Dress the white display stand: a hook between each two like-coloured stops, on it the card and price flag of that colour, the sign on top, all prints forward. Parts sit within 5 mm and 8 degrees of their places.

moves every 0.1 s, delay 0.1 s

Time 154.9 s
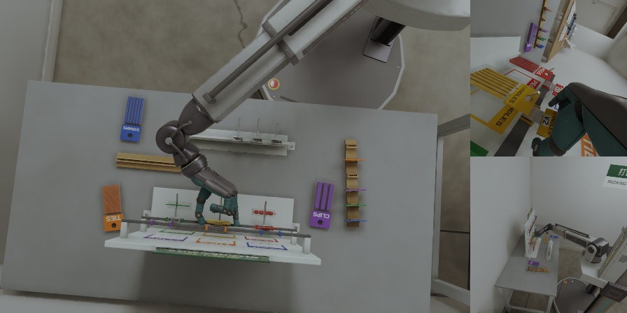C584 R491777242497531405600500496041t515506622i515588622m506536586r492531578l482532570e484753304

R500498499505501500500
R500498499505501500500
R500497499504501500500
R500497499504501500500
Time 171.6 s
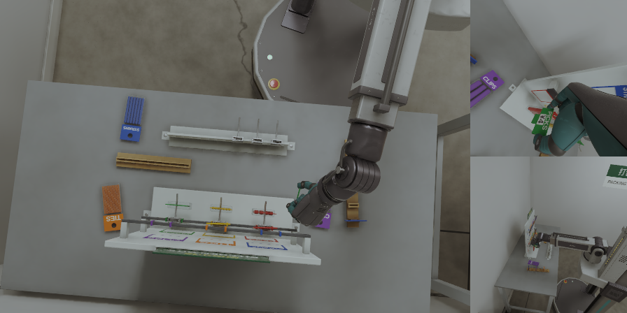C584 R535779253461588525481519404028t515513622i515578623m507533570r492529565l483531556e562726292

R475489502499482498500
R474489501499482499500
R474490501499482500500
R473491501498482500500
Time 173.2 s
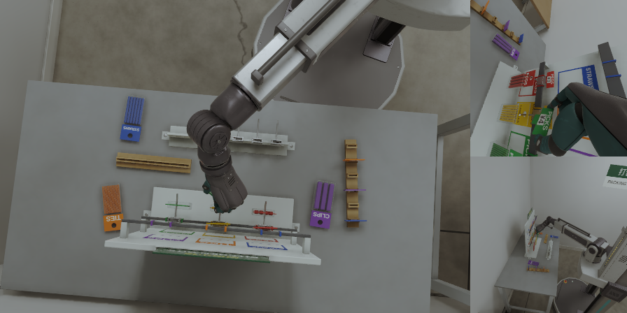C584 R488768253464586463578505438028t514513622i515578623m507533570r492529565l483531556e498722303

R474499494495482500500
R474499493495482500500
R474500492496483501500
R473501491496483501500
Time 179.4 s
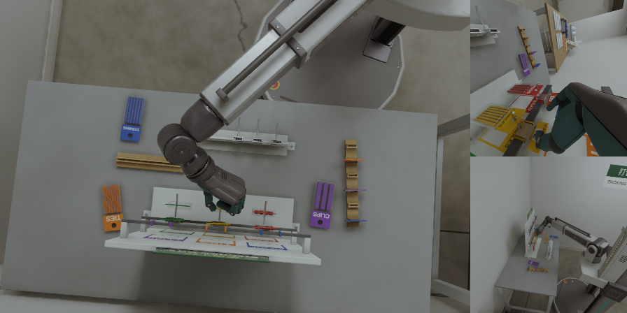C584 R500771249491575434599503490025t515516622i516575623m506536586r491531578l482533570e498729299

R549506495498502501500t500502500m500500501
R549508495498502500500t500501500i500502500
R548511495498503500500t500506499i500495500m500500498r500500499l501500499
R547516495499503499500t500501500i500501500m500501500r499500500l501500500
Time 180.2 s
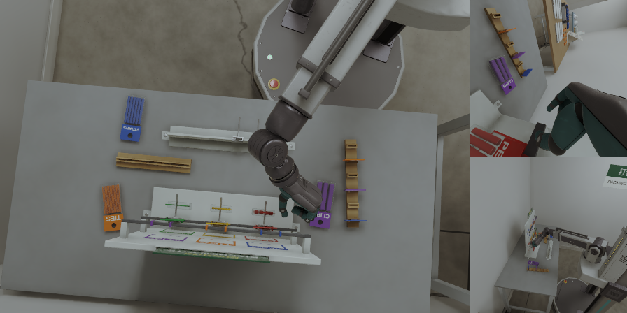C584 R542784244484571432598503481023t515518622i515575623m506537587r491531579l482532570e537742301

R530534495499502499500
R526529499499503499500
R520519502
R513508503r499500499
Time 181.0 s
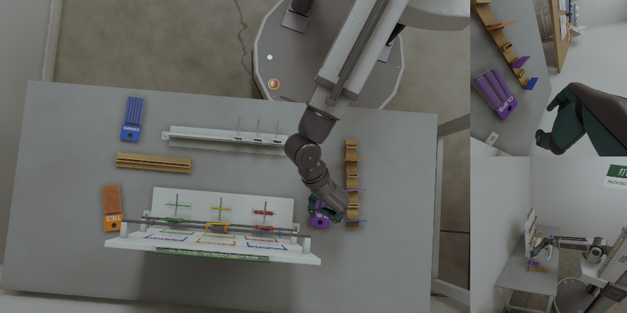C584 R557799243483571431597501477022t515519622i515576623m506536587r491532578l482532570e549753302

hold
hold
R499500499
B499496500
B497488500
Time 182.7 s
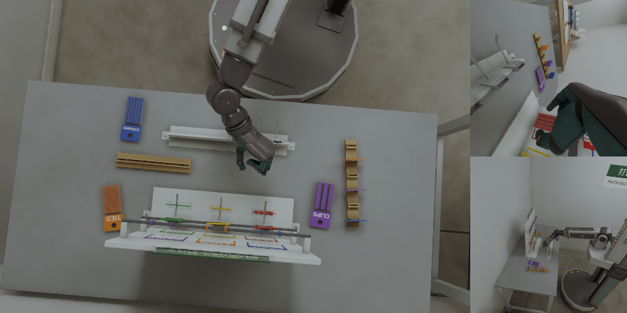C584 R506799278482571431597501476022t515519622i515576623m506536587r491532578l482532570e495753339

B488449501
B489455501
B490462500
R501500499 B493469500
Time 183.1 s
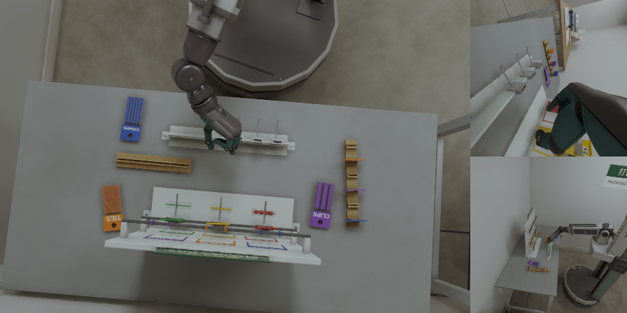C584 R488799290482571431597501476022t515519622i515576623m506536587r491532578l482532570e478753350

B495477500
B496486500
B498494500
hold
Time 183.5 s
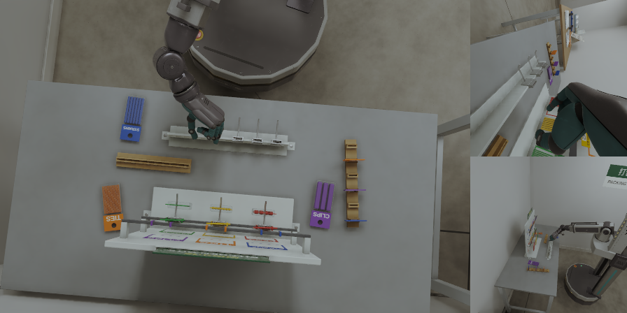C584 R480799295482571431597501476022t515519622i515576623m506536587r491532578l482532570e472753354

hold
hold
hold
R505502500500499500500
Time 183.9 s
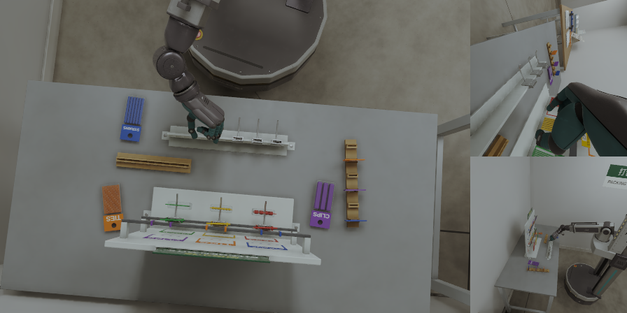C584 R481799295482571431597502476022t515519622i515576623m506536587r491532578l482532570e472753354

R512504501501497499500
R524506502502495499500
R534509504503493499500
R538512505504492499500
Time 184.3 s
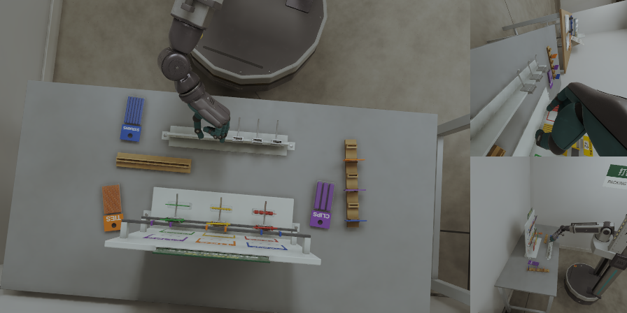C584 R489801295486572432598501482022t515519622i515576623m506536587r491532578l482532570e478754353

R535513504504493498500
R522513502502495499500
R509511501
R503507501
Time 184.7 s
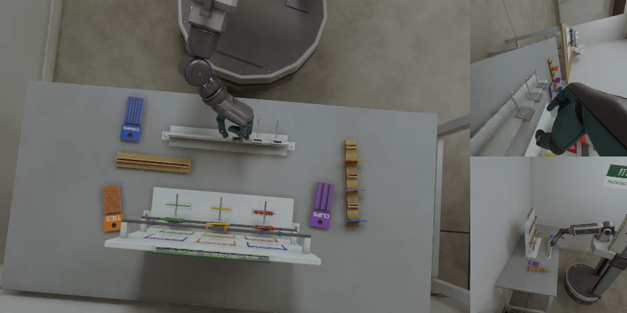C584 R502807297493575434600501490022t515519622i515576623m506536587r491532578l482532570e485758352

hold
R499500499
hold
hold
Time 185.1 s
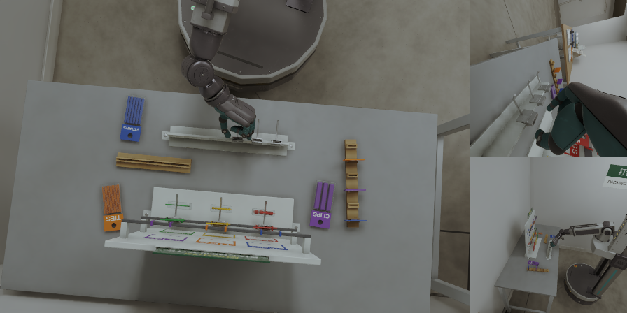C584 R502808297493575434600501491022t515519622i515576623m506536587r491532578l482532570e485758352

hold
hold
R498500500
hold
R499500499
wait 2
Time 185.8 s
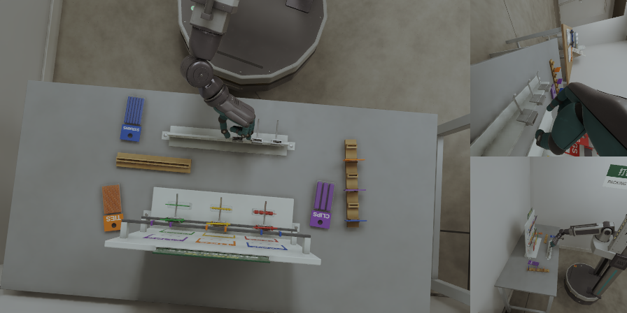C584 R502808297493575434600501491022t515519622i515576623m506536587r491532578l482532570e485758352

R499505499501499499500
R499510498
R499513498
R500513499
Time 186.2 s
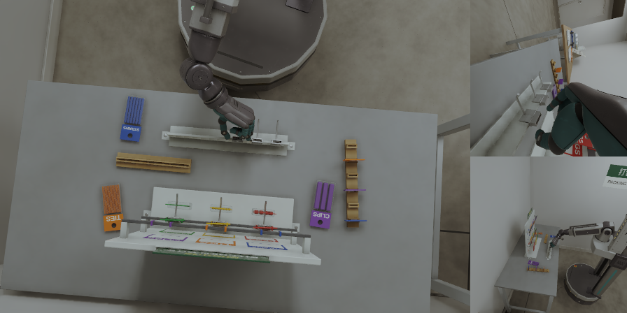C584 R502812297495575434600500492022t515519622i515576623m506536587r491532578l482532570e484762350

R499512499t500504500i500496500
R499509499
R499505500
Rt500503500i500497500
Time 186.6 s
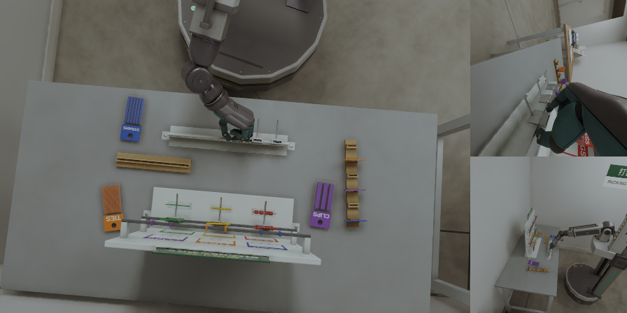C584 R502816296495575434600500492017t515523622i515572623m506536587r491532578l482532570e484765350

hold
Rt501503500
Rt501504500i500498500
Ri500498500
Rt501504500i500498500
Rt501504500i500497500
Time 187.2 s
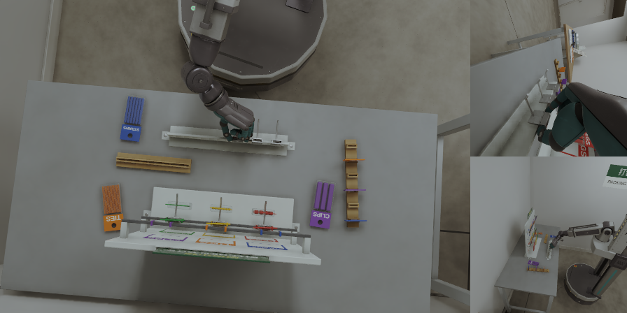C584 R502816297495575435600500492012t514526622i515570623m506536587r491532578l482532570e484765350

Rt501504500i500497500
Rt500504500i500496500
Rt501504499m500500499
Rt502509497i502492498m500499496r500499496l501500497
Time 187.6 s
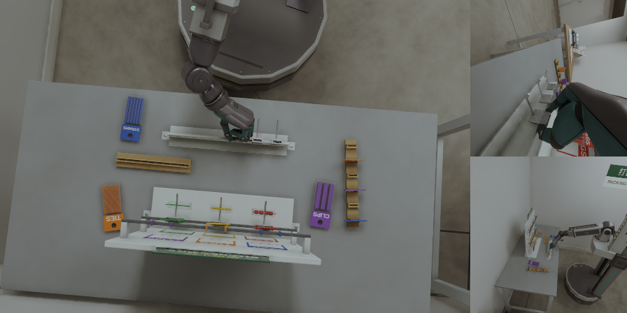C584 R502816297495575435600500492009t514528622i515568623m506536587r491532578l482532570e484765350

Rt502508497i501493499m500498496l502499496
R499499499m500498496r500499496
R499494500t501507498m500498496r500499496l502500496
R500489500t501506499i501492499m500498496r500499496l501499496
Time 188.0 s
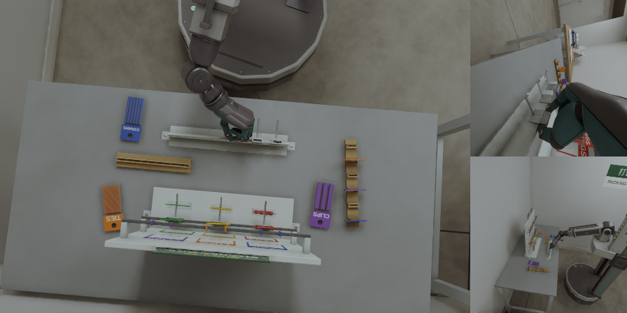C584 R502815296495575435600500492006t515530621i515568623m506534582r491530575l483531566e484764350

R500484500m500499496r500499496l501500496
R499480498i501493499m501499496r500499496l501500497
R496474496t501508498m501499496r500499496
R493468492t501510497i501493499m500500496r500499496l501500498
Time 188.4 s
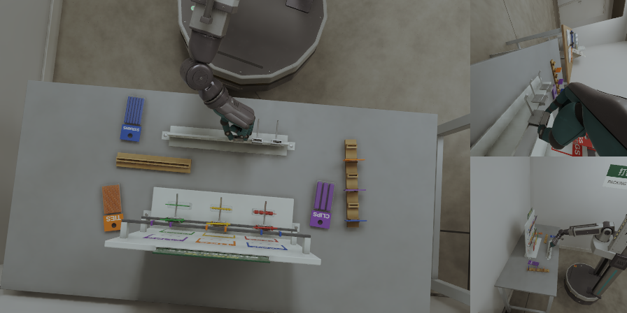C584 R502807296494575435600500492006t515529622i515567623m507533577r491529570l483531561e484756350

R488462485t501511497i501491499m500500497r500499496l500500498
R484458480t500512497i501488498m500500497r500500496l500500498
R481456477500500499500t501513496i502487497m500500496r500500496
R480457476501500499500t501516495i502486497l501500499
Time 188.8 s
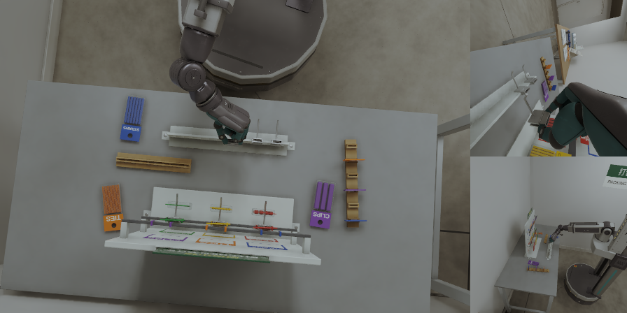C584 R497790290495576435600500492006t515529622i515566623m507533573r492528567l483531558e479742343

R480457475r500500497
R480457474m500500499
R480458474500501500500t502516495
R480458474501501500500i502485497
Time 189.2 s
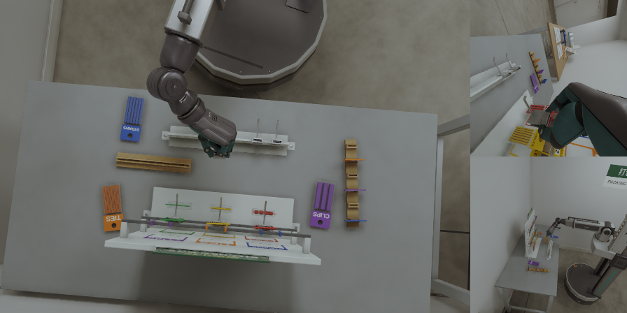C584 R488771279495577436600499492005t514530622i516566623m507533571r492528565l483531557e471726332

R480458475
R480459475
R480458474501500500500
R479459474
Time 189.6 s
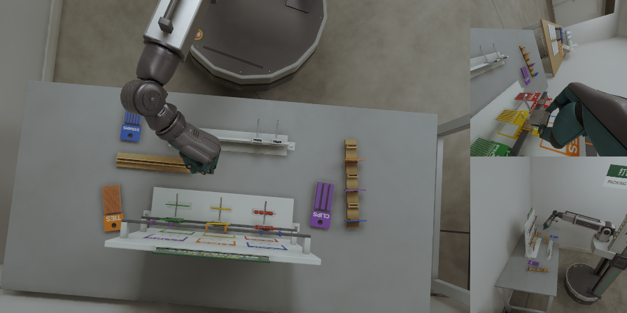C584 R480752268495578437600500491005t514530622i516567623m507533570r492528565l483531557e463710320

R479459473
R480459473501501499500
R480460473
R479461472501500500500
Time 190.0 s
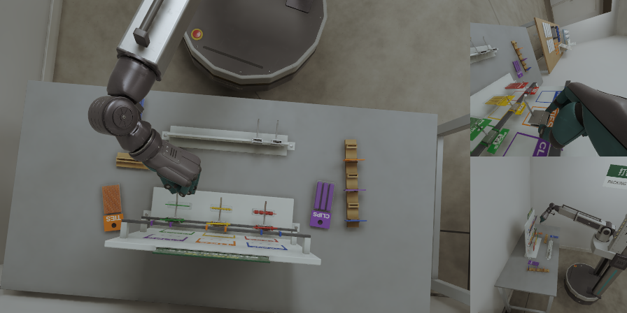C584 R471733256495579439600499491005t514530622i516567623m507533570r492528565l483531557e454694307

R480467473
R483475475
R489489481500501500500
R494501487
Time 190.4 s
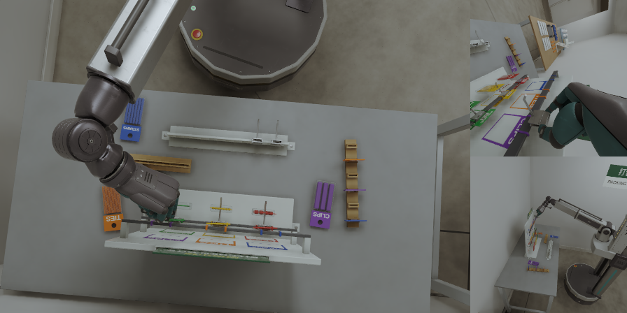C584 R463721245495580440600499491005t514530622i516567623m507533570r492528565l483531557e448684296

R497504494
hold
Rt503513496i501488498
Rt502508498i500493499
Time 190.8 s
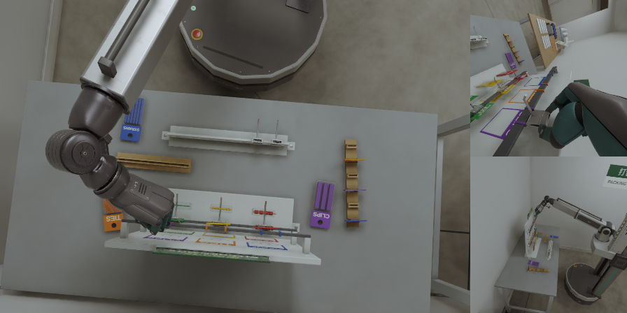C584 R462722243495580440600499490005t514530622i516567623m507533570r492528565l483531557e447685295

Rt502507498i500494499m500500501r500501499l501500501
R500502499501500500500m500500502l501500502
R500504499502500500500m500500503r500501500l501500503
R501505499502500500500t500508497
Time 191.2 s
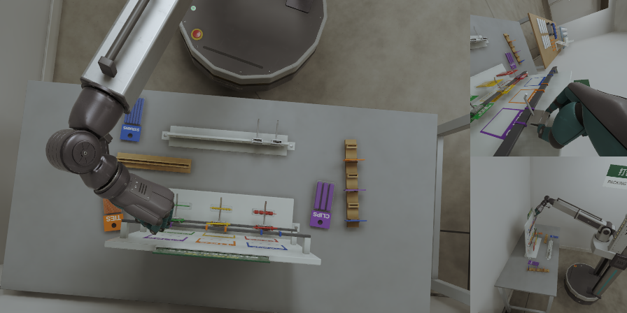C584 R462722243494580441600500490006t516529622i515567623m507533572r492529565l483531557e447686294

R501506499502500500500
R500506500
R499505500
hold
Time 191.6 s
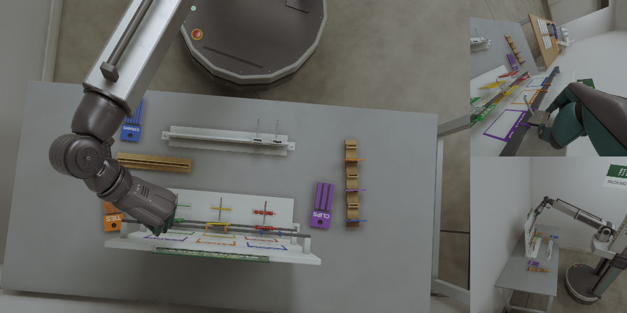C584 R463725243494582443600500490006t515529622i515567623m507533573r492529566l483531558e448688293

hold
hold
hold
R499504499501500500500
R499508499503500500500t500506499i501496500r500500499
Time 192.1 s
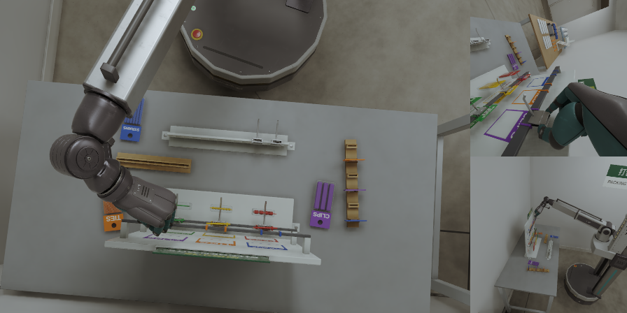C584 R463726243494582443600500490006t515529622i515567623m507533573r492529566l483531558e448688293

R500509499503499500500t500502500i500499500r500500499l500500501
R500508499503499501500t500499500i500501500r500500499l500500499
R499505499r500500499l500500499
Ri500501500r499500500l501500500
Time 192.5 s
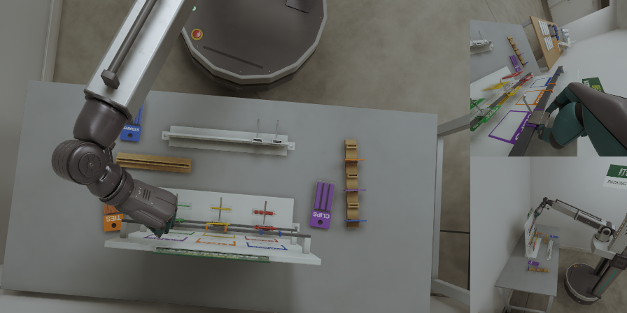C584 R463729242494584446600501491008t515528622i515567623m507533573r492529566l483531558e448690291

Rt500499500i500501500r500500501l500500501
Rt500497500i500503500r500500501
Rt500493500i500508500m500501503r500500503l500500503
Ri500508500m500502508r500500505l500500506
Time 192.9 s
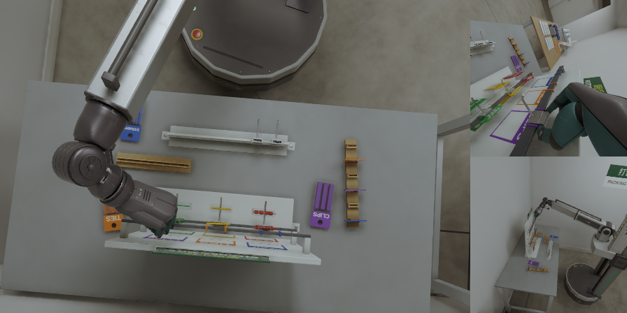C584 R463730242494584446600501491011t515525622i515570623m507533573r492529567l483531559e448690291

Ri500505500m499502506r499500505l500500504
Ri500501500m499502505r499500505l500502508
Rm500501503r499501503
Rm500501503r500501503l500501505
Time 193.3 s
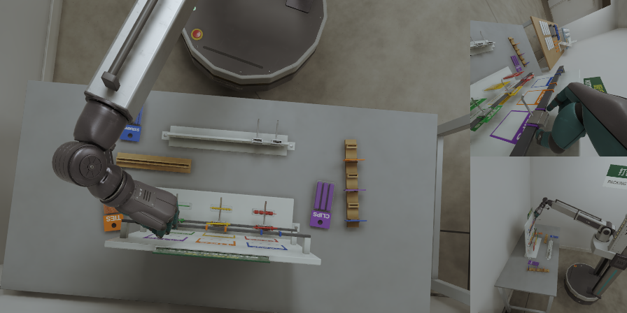C584 R463730242494584446600501491021t515520622i515576623m506535581r491529574l483531566e448690291

R499499501m500501503r500501502
R500495504m500501503r500501502l500501502
R501490507l500501502
R504486511m500500502
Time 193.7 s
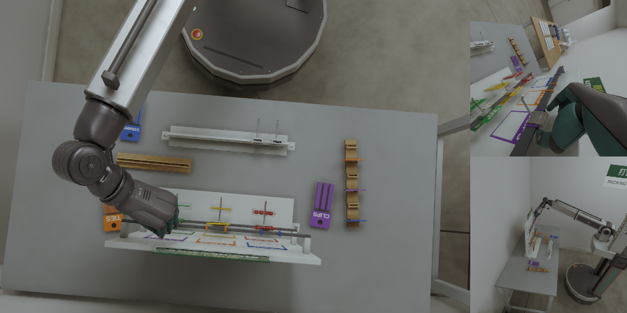C584 R463728243494584446600501491021t515520622i515576623m507536585r491531578l482532569e448688292

R508487516499500500500
R519497520m500500501l500500501
R529510523498500500500
R533521524498500500500
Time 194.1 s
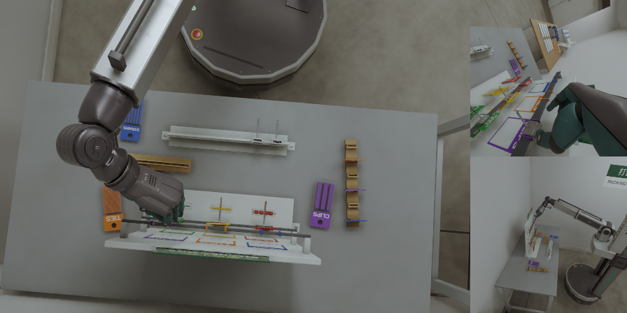C584 R470725251494583445600501491021t515520622i515576623m507536586r491531578l482532570e456688302

R532528525498499500500
R529533525498499500500
R525536524498500500500
R523538523498500499500
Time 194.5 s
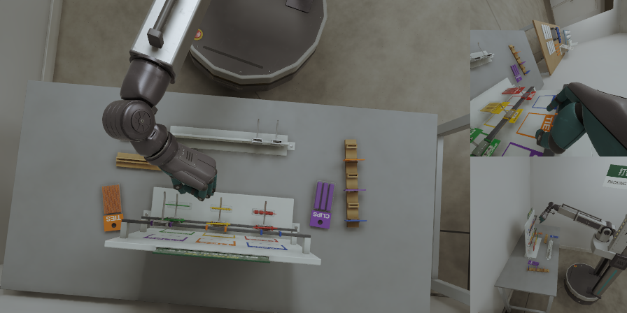C584 R483738261494581442600502491021t515520622i515576623m507536586r491531578l482532570e468701314

R522539523498499499500
R521540523498500500500
R520541523498500500500
R520541523498500499500
